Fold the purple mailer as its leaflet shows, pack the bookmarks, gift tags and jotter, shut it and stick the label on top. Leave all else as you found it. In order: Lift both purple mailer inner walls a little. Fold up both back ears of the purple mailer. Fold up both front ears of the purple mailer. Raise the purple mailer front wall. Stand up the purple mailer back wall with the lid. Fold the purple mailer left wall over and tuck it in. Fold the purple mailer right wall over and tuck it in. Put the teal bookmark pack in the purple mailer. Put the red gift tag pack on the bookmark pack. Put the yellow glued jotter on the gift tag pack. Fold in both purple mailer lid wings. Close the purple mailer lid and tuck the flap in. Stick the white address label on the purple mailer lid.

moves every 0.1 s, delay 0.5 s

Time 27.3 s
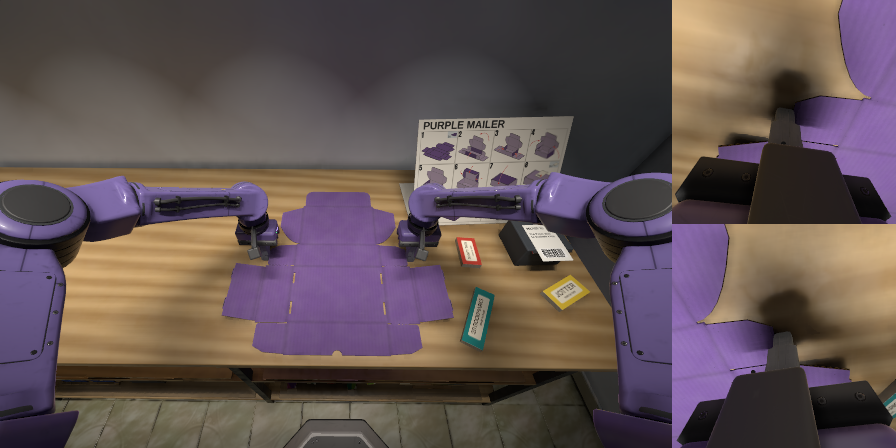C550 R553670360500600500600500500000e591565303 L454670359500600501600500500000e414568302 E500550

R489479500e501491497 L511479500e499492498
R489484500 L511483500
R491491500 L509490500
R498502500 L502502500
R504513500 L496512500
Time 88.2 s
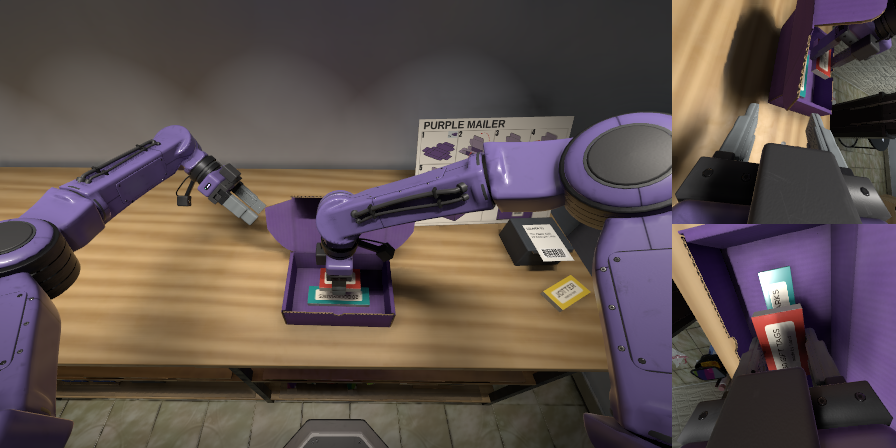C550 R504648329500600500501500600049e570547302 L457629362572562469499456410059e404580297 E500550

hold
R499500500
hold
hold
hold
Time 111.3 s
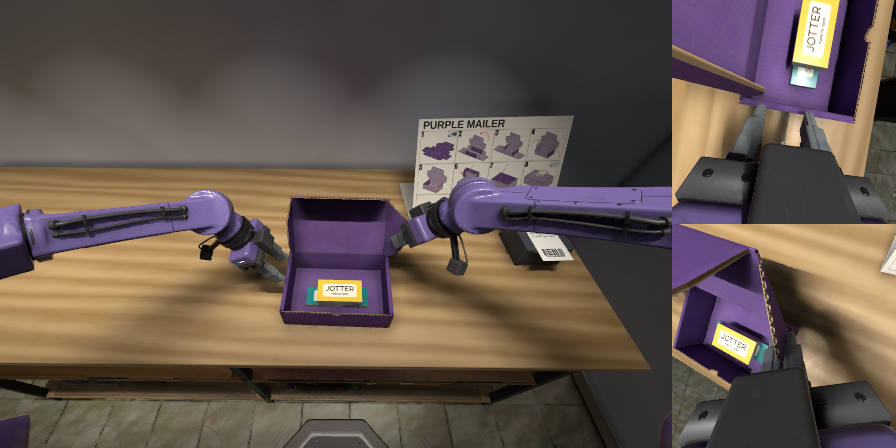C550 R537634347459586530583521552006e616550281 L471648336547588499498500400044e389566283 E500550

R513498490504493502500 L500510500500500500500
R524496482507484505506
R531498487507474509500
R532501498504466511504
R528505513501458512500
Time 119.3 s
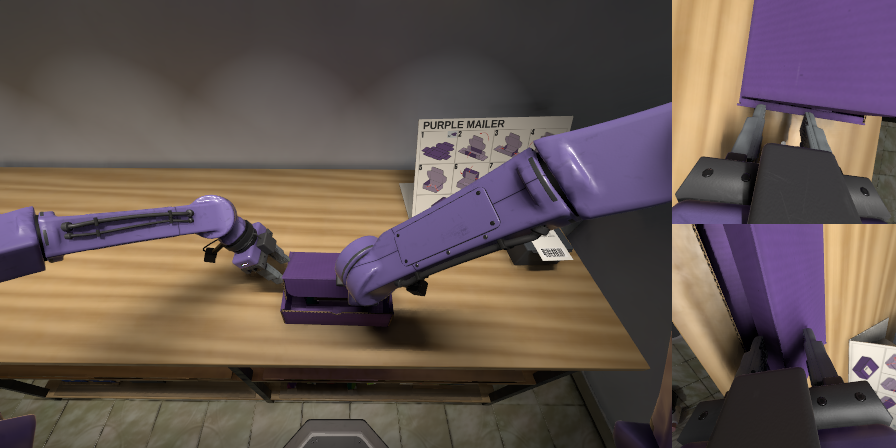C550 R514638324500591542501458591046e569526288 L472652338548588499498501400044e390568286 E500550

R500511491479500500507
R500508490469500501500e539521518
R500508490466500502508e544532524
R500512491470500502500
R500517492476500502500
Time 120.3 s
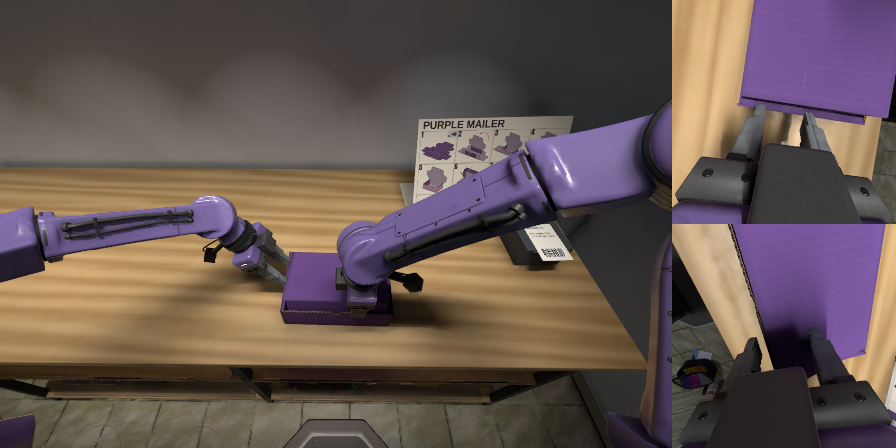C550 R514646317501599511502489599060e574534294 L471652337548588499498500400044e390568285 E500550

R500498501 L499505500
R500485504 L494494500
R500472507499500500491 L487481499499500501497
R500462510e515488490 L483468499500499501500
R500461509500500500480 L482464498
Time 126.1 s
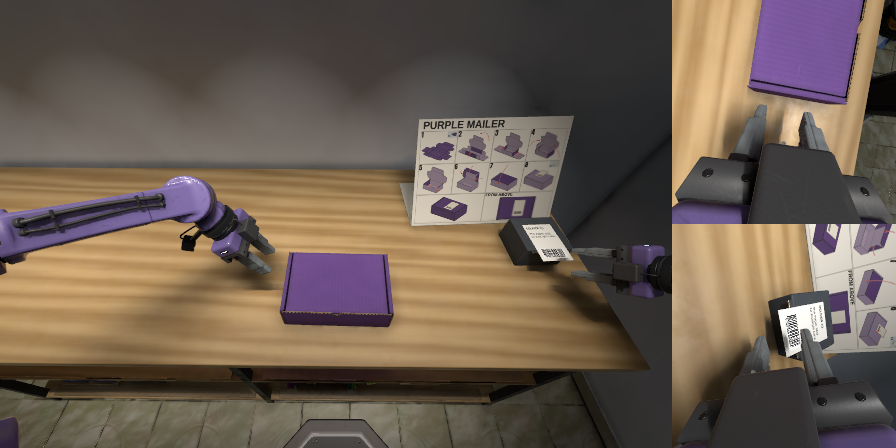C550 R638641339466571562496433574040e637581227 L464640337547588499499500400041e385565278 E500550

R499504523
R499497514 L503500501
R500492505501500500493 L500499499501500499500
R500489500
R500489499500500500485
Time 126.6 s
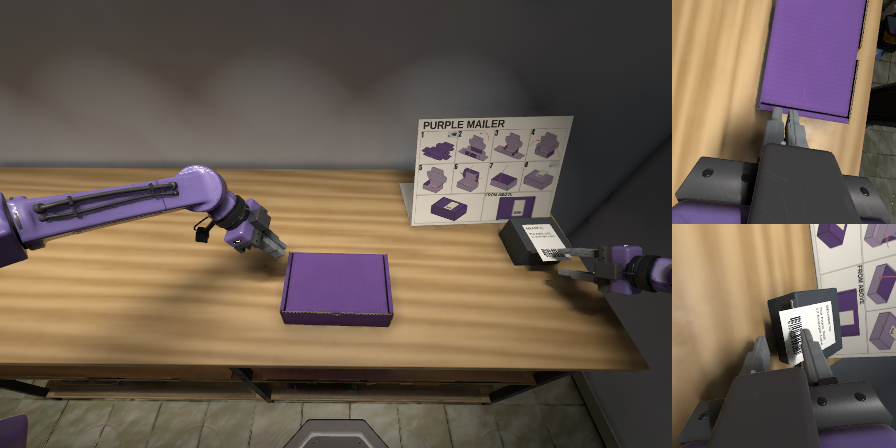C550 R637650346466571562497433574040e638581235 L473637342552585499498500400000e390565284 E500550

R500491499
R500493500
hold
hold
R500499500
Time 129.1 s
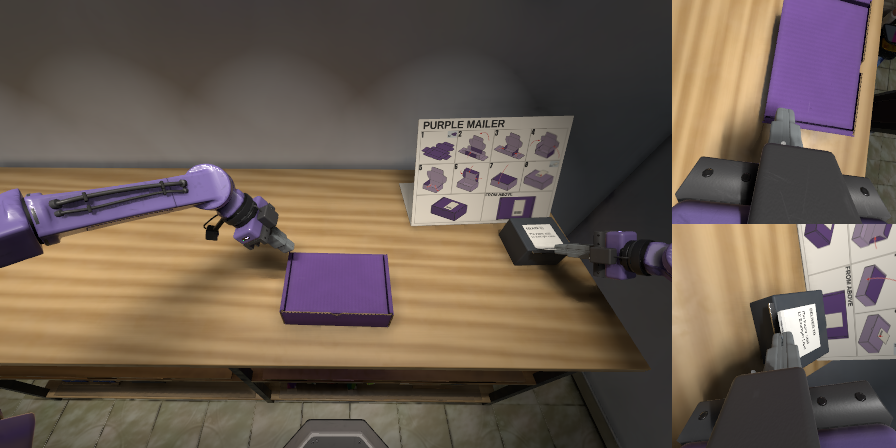C550 R637645351467571562496433574000e638581239 L476637344554584499498500400000e391565285 E500550

R495461532471500499500
R480466524475500499500
R464474512482500499500
R447485498491501499500
R437492489e504499491
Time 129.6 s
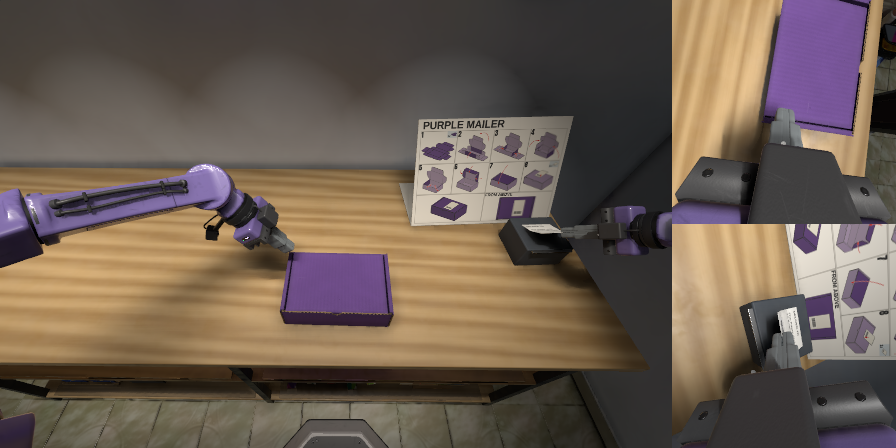C550 R637634357467578553497443582000e638579245 L476637344554584500498501400000e391565286 E500550

R432498485499501500500e506503485
R430500484e505504487
R429500485
R429500484500501500500
R428500484
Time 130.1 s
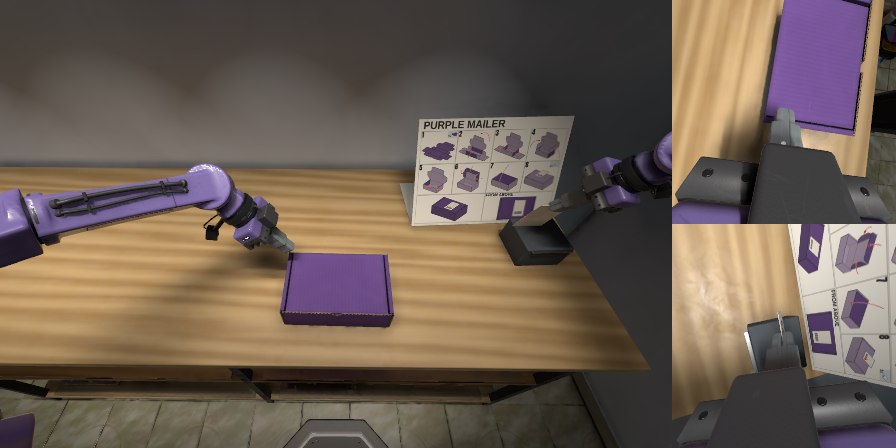C550 R624622363468590529497468595000e632572264 L476637343555584499498500400000e392565285 E500550

R429500484
R429500484500500501500
R430501484
R429500484e491493521
R430500484500501501500e488492525
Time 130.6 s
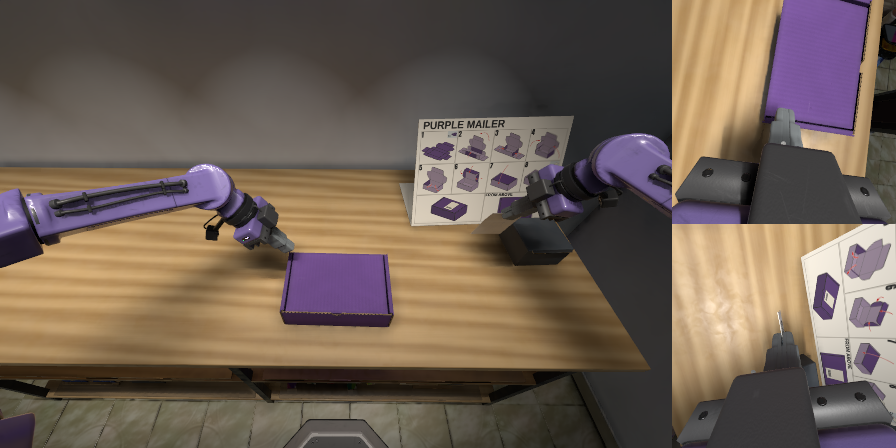C550 R594622356469591529498469595000e634573259 L476637344555584499498500400000e391565285 E500550

R430500484e484491530
R431500484e480488533
R434501485503501500500e479488532
R439502485506501500500e478490530
R443502485509500500500e479492527
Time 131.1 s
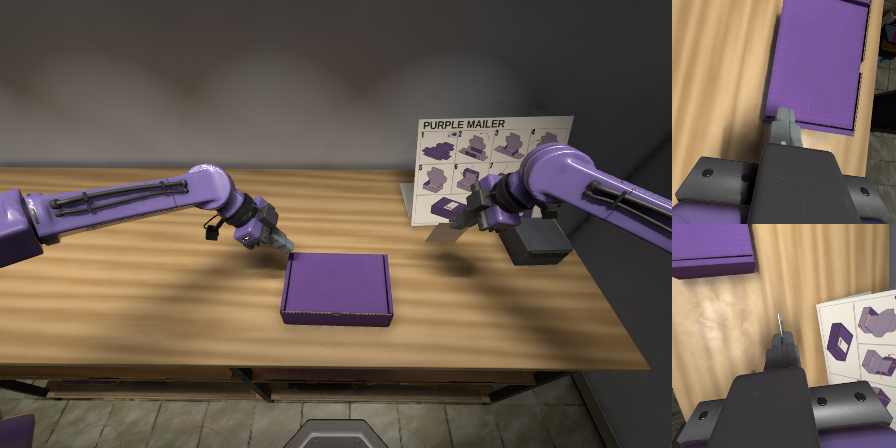C550 R564622349469590529499469595000e632570265 L476637344554584499498500400000e391565285 E500550

R446502485511500500500
R447502485511500501500
R449503485511500501500
R452503487511500501500e467494528
R459502489509501500500e469496525
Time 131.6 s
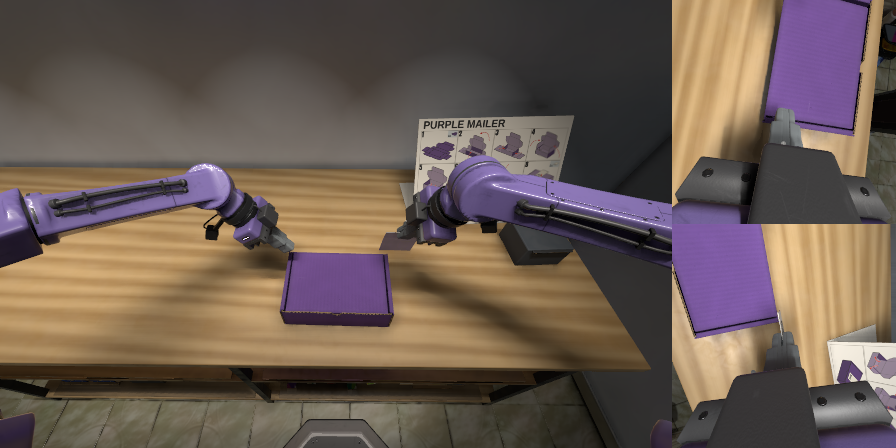C550 R535623342470589534500465594000e624565278 L476637344555584499498500400000e392565285 E500550

R473500492506500500500
R487500496503500500500
hold
hold
L500500500
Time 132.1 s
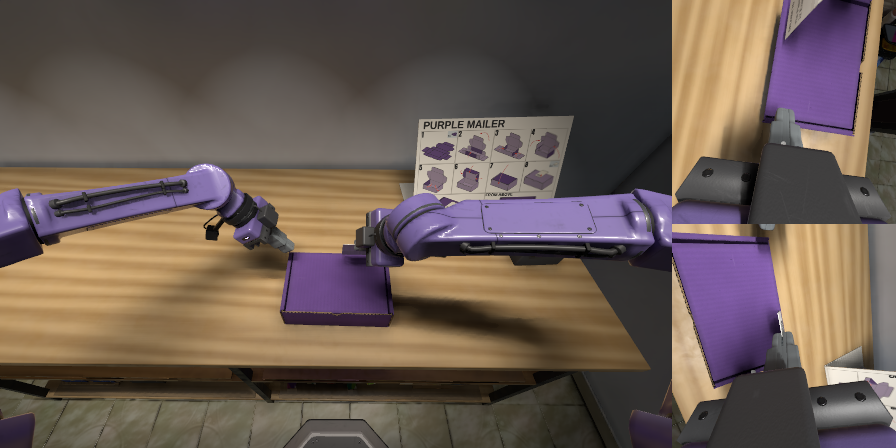C550 R513624336470583548501450587000e611561290 L476637344555584499498500400000e392565285 E500550

hold
hold
R499504501
R499509500 L500500500
R498513495
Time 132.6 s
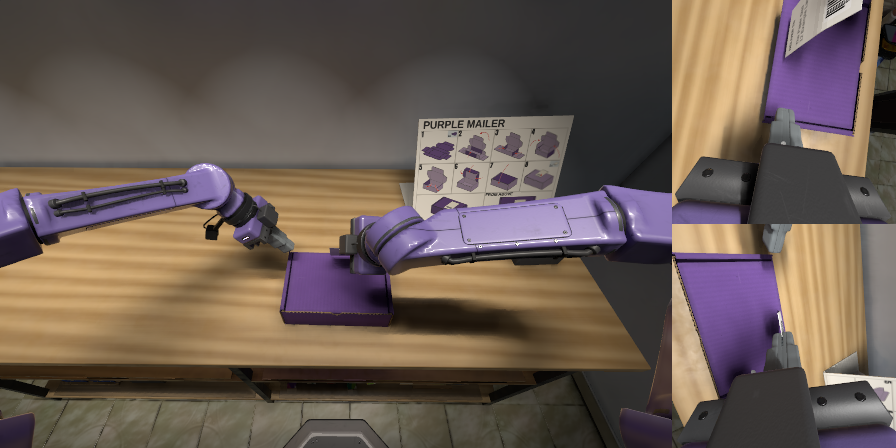C550 R508624334470581551501447585000e605561295 L476637344555584499498500400000e391565285 E500550

R498516488 L501500500499500500500
R498518482 L511502500
R499521478 L523503499
R500524478 L537505499
R500526480 L545507498
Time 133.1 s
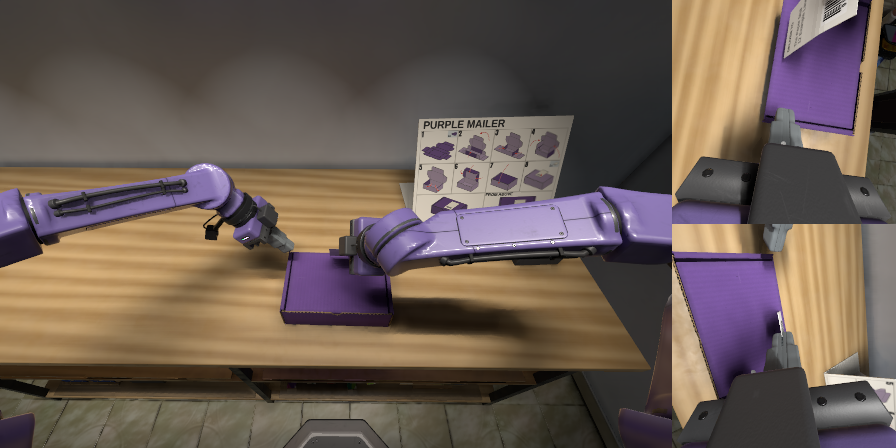C550 R508626335470581551501447585000e605561295 L476637344555584499498500400000e391565285 E500550

R500526486e498517505 L549509497
R499525490 L549512496
R500521494 L545515494e532503520
R500516496 L541518492e529505517
R500509498 L530517492e521507512
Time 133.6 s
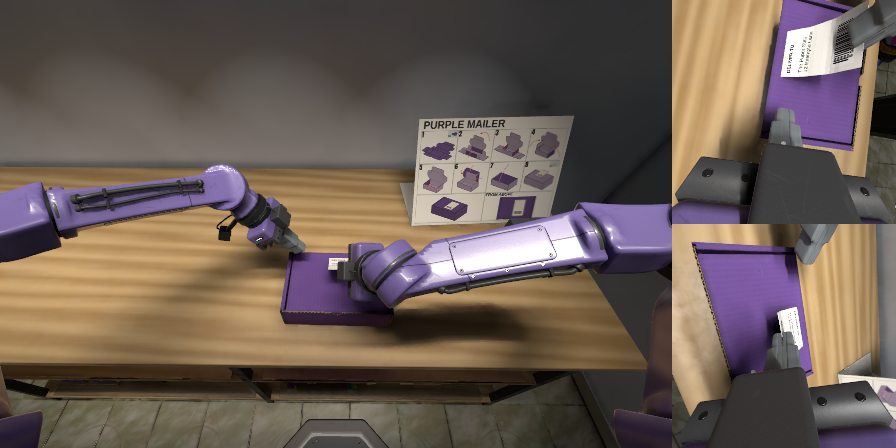C550 R507634327470581551501447585000e604564297 L484638344554584499498499400000e396565289 E500550

L520516493
L510513496
L504510498
L501506499
hold
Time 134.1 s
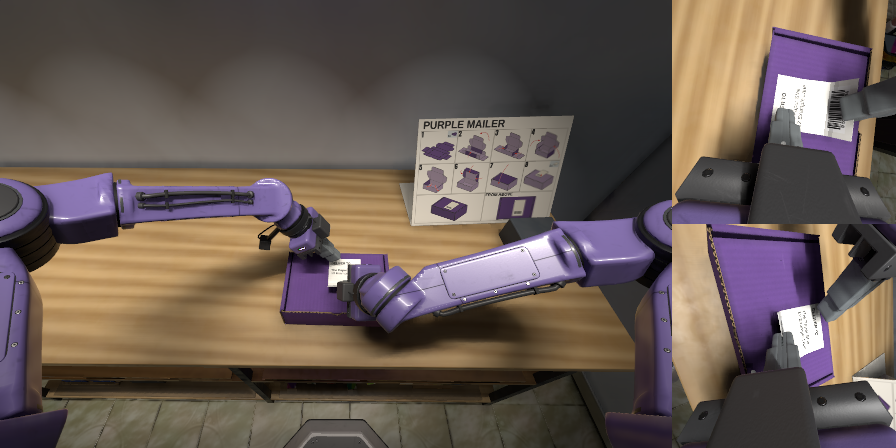C550 R507644323470581551501447585000e603570298 L504644342554584498498499400000e409565298 E500550

hold
R500500500500500501513
hold
R500501499 L500503500500500501500
R501499499
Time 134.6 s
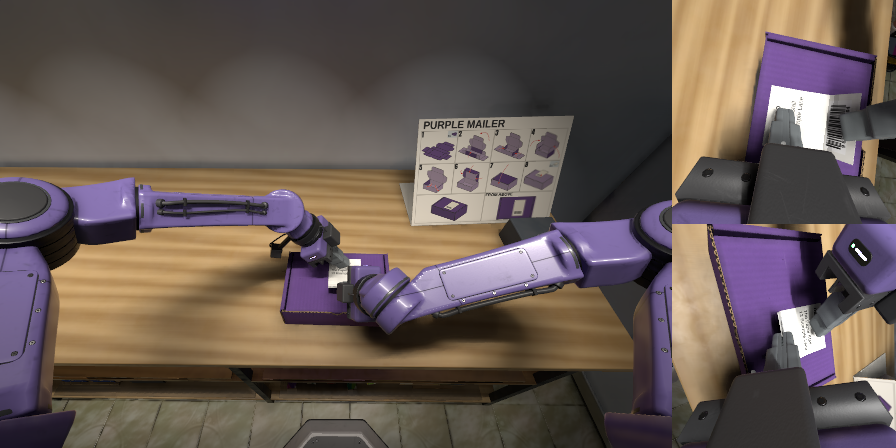C550 R507644323470581551501447585000e603571299 L508648341555584499498500400000e413567301 E500550

R501496498
R502490495
R506484491
R513480488499501500500 L500502499
R526479490497502500500 L499498496
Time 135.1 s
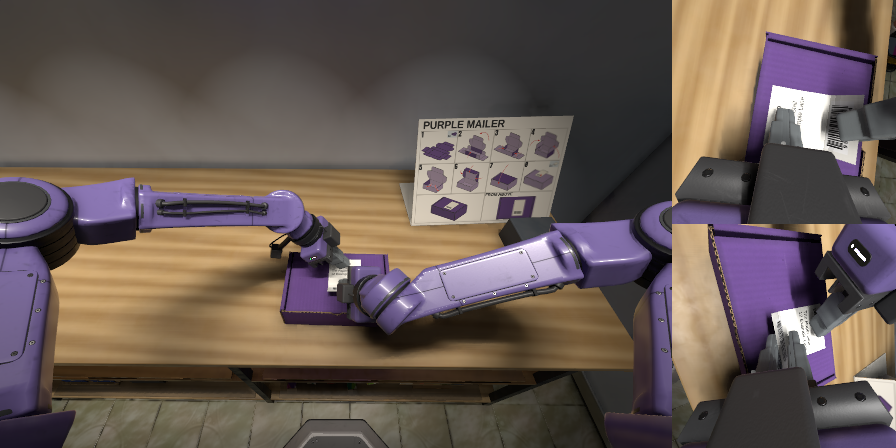C550 R507644323470580551501447585013e603571299 L508649340554584499498500400000e413567301 E500550

R540483496493503500504 L499494490
R553488501488505500500e551497452 L499493479
R562491503485507501509e551504443 L499496473
R565493505482508501500e545508442 L500504475
R566494507481508501509 L501510485
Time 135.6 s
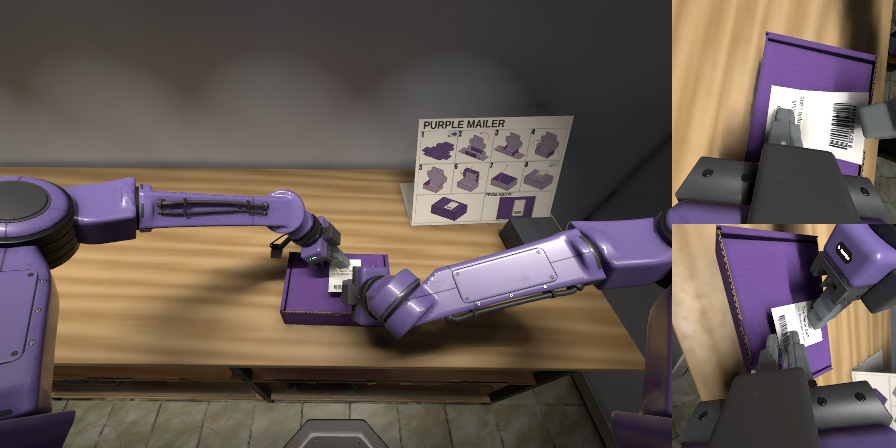C550 R510639320470581551502447585013e605568297 L508648340554584499499500400000e413566301 E500550

R565495509481508502500 L500510494
R565496510481508502508
R560496509483508501500 L499499495
R552496508485507501507 L498494490
R533497506490504500500 L498493479
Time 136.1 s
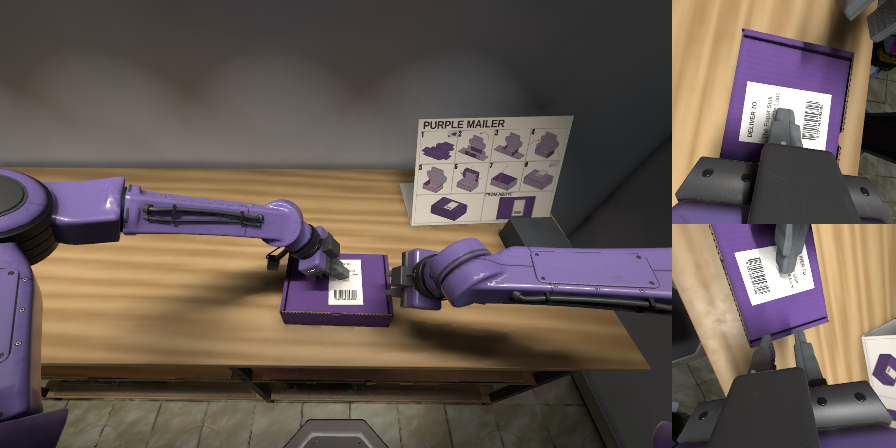C550 R534634321473589537510464593035e625567277 L507648332554584499499500400000e411562299 E500550

R517498503 L498495473
L499504475e498492497
L500511485
L501511494
L500506499
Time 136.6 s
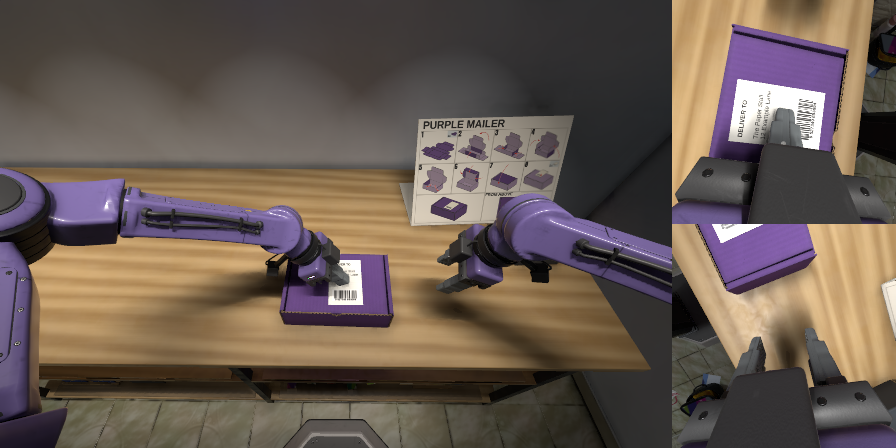C550 R559632324474595517521488597050e634571259 L507648329554584499499500400000e411561299 E500550

R500501500 L499499500
L496492500
L484485502
L470479504500500500510
L454477505500500500509
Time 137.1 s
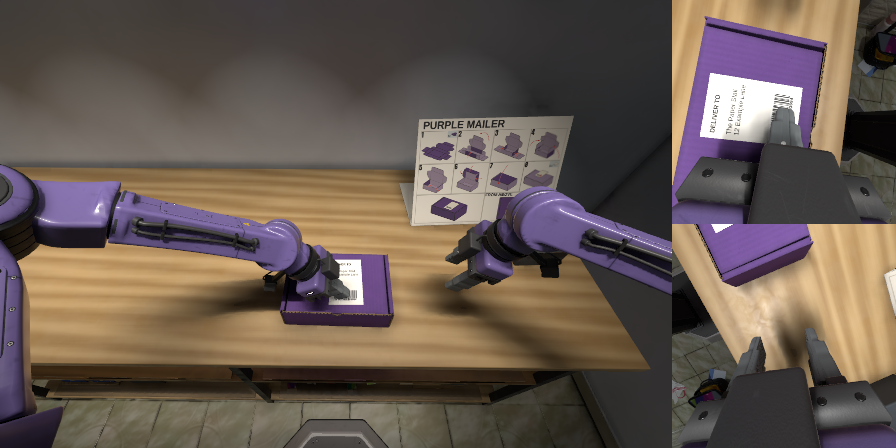C550 R562632325475596515521491597050e635572258 L507649322554584499499500400000e411558298 E500550

L445477506500500500509
L440478507e449509459
L439479507500501500518
L438479508
L439479508500501500519
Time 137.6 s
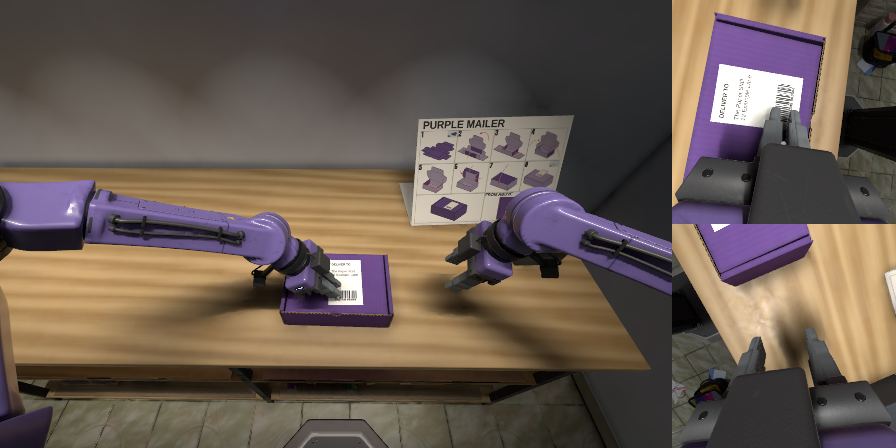C550 R561632325474596515521491597050e634572258 L501644322554584499499500400009e405557294 E500550

L444480507499500500500
L452483506
L469489504
L484495502
hold
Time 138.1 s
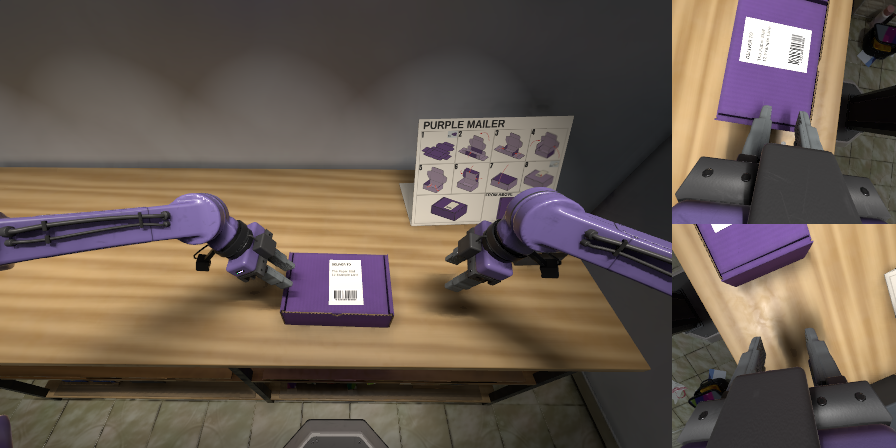C550 R562632325474596515521491597050e635572258 L475635325554584500498501400045e386560277 E500550

hold
L500500500
hold
hold
hold
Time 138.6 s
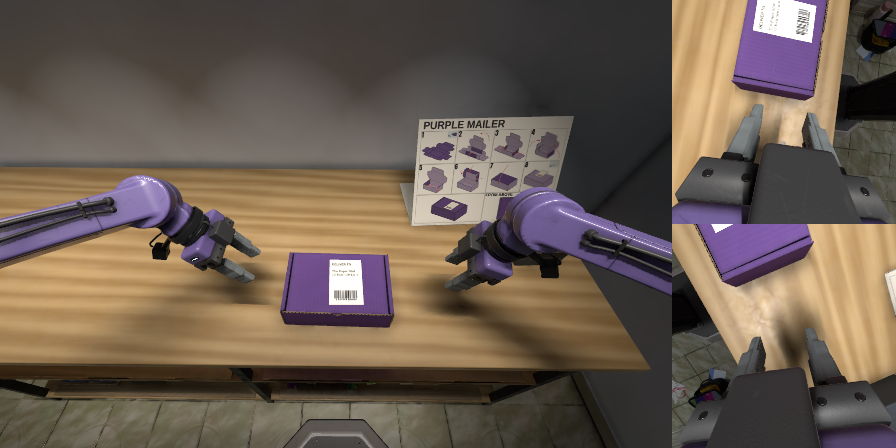C550 R562632325475596515521491597050e635572258 L460629327555584499499500400049e378563265 E500550

hold
hold
hold
hold
hold
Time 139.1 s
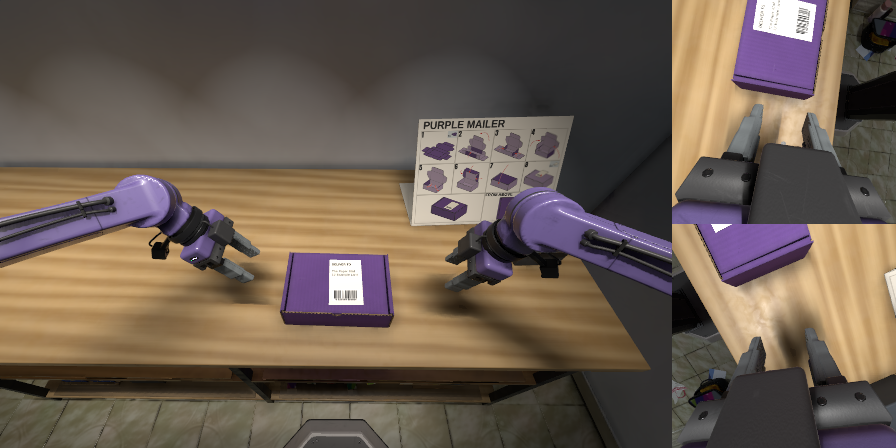C550 R562632325475596515521491597050e635572258 L460629327554584499499500400049e378563265 E500550

hold
hold
hold
hold
hold
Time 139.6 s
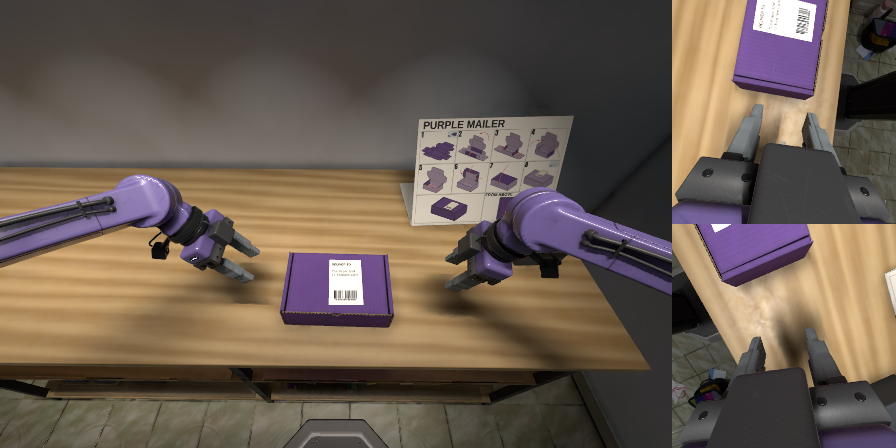C550 R561632325475596515521491597050e635572258 L460629327554584499499500400049e377563265 E500550

done
